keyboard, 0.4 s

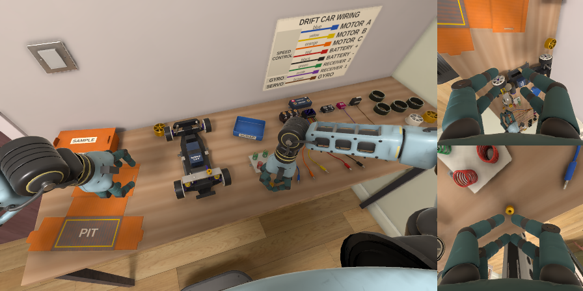R 180 612 303, -6 99 -16, 95 1 -32, 9, tips 19 -16 128, 19 9 127, -19 7 126, -19 -6 127. L -240 454 252, 15 89 43, -4 -43 90, 36, tips 19 26 131, 19 -26 131, -19 -26 131, -19 26 131. Base. Head -17 53. Camera 656, 0 80 60, 100 0 0

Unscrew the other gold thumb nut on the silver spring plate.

R> a15 r73 w7 e36 z14 thumb 0 -7 4 index 0 14 5 middle 0 17 7 ring 0 -17 7 L> x1
